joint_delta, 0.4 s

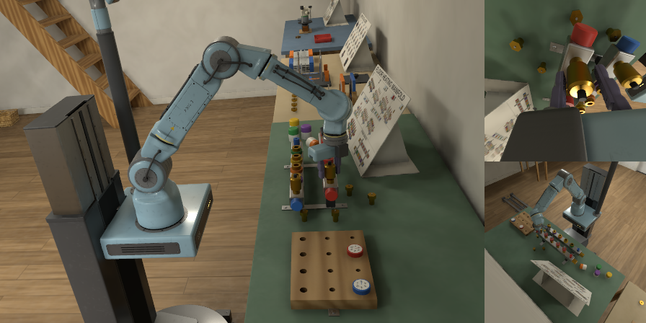R joints -4 35 -4 91 -14 65 42, 606 9 960, -1 1 -100, -88 -47 1, 41. Torso joints 488. Base. Camera 536 -1172 1591, -15 89 -44, 99 11 -11

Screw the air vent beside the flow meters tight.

R576484628533417480072500 B500500500
